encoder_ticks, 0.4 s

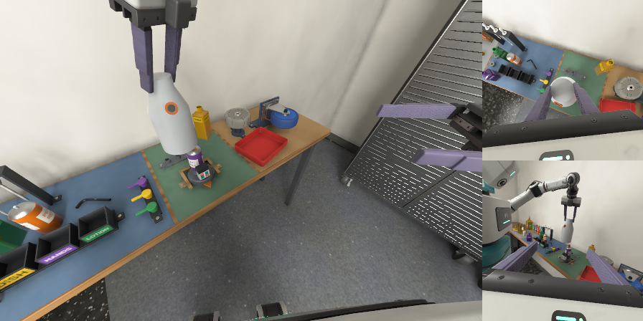R joints -2 49 44 107 -44 92 -47, 353 -320 317, 30 95 -7, 95 -30 0, 128. L joints 131 6 -110 62 -72 106 104, 541 125 354, 22 37 -90, 85 -53 -1, 55. Torso joints 310. Camera 150 -10 481, 70 -8 -71, -12 -99 0
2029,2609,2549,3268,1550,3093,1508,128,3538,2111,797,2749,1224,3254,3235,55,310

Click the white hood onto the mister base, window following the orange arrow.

2030,2610,2549,3267,1551,3093,1509,128,3497,2027,787,2640,1216,3253,3242,44,309
